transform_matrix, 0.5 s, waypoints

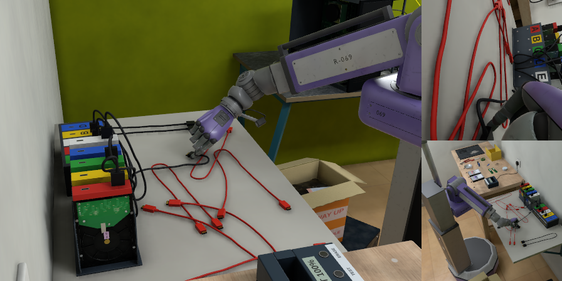R 331 -451 14, 39 -46 -80, 81 59 5, 3, tips 14 33 121, 15 68 123, 7 34 82, -9 30 74, -16 31 65. Base. Camera 971 518 604, -52 -74 -43, -82 57 2
matrix: -0.443 0.808 0.389 0.331 0.666 0.586 -0.461 -0.451 -0.601 0.055 -0.798 0.014; gripper: 0.003; thumb: 0.014 0.033 0.121; index: 0.015 0.068 0.123; middle: 0.007 0.034 0.082; ring: -0.009 0.030 0.074; little: -0.016 0.031 0.065
base: 0.000 0.000 0.000

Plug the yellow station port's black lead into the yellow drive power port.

matrix: -0.442 0.808 0.389 0.331 0.666 0.586 -0.461 -0.450 -0.601 0.055 -0.798 0.032; gripper: 0.000; thumb: 0.016 0.037 0.120; index: 0.016 0.063 0.122; middle: 0.007 0.033 0.075; ring: -0.008 0.029 0.068; little: -0.017 0.031 0.061
